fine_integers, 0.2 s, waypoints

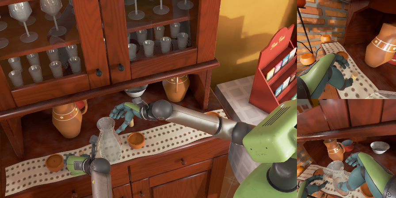R 690 100 188, 25 71 -65, 94 -34 -1, 71, tips 15 4 125, 21 90 125, 4 90 125, -12 91 122, -27 92 108. L 729 267 66, 59 -41 -70, -57 -82 0, 39, tips 15 -20 124, 24 -74 125, 6 -74 125, -10 -40 66, -21 -39 60. Camera -146 556 1249, 57 -42 -71, -62 -78 -4
69002,9974,18825,-20377,-14264,-9275,7064,1469,402,12455,2102,8981,12528,404,8952,12534,-1240,9051,12165,-2732,9204,10817,72886,26710,6598,25802,-8048,10786,3887,1517,-1992,12402,2380,-7392,12509,614,-7365,12545,-1007,-4015,6608,-2142,-3917,5997

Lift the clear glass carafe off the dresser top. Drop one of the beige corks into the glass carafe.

69772,12095,16884,-20392,-14249,-9307,7118,1456,356,12414,2098,8998,12527,403,8969,12536,-1248,9086,12167,-2734,9221,10850,74368,25344,4400,25818,-8029,10793,3934,1480,-1979,12413,2378,-7409,12511,610,-7358,12548,-1011,-4016,6627,-2108,-3875,5979
